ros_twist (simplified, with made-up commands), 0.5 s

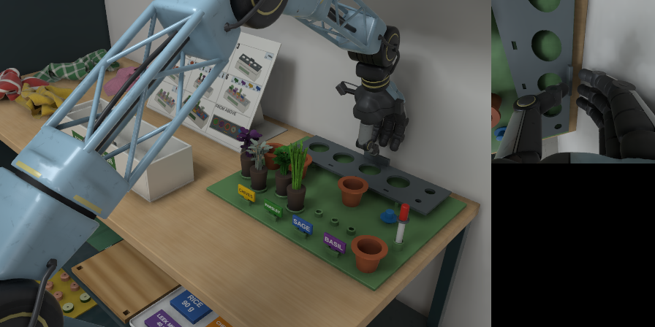R 918 -350 79, 27 -14 -95, 85 -44 30, 15, tips 0 -20 176, 30 18 178, 0 18 178, -30 18 178. Base. Camera -190 -374 662, 81 27 -51, 31 -95 0

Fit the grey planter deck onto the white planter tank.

twist: {linear: {x: -0.002, y: -0.002, z: -0.010}, angular: {x: -0.04, y: -0.06, z: 0.00}}
gripper: {position: 0.014}
thumb: {thumb_x: 0.000, thumb_y: -0.003, thumb_z: 0.003}
index: {index_x: 0.000, index_y: 0.000, index_z: 0.000}
middle: {middle_x: 0.000, middle_y: -0.003, middle_z: -0.001}
ring: {ring_x: 0.000, ring_y: 0.000, ring_z: 0.000}
cmd_vel: {linear: {x: 0.000, y: 0.000}, angular: {z: 0.000}}
